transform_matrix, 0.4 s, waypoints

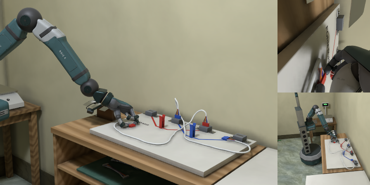R 255 -630 24, -33 -66 -68, 89 -45 0, 13, tips 17 27 107, 18 65 109, 6 45 63. Base. Camera -1012 -1205 505, 89 39 -24, 40 -92 2
matrix: 0.307 0.893 -0.328 0.255 0.607 -0.450 -0.656 -0.630 -0.733 0.002 -0.680 0.024; gripper: 0.013; thumb: 0.017 0.027 0.107; index: 0.018 0.065 0.109; middle: 0.006 0.045 0.063
base: 0.000 0.000 0.000

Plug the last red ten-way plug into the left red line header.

matrix: 0.312 0.885 -0.346 0.255 0.677 -0.463 -0.573 -0.629 -0.667 -0.056 -0.743 0.031; gripper: 0.000; thumb: 0.020 0.052 0.093; index: 0.022 0.040 0.092
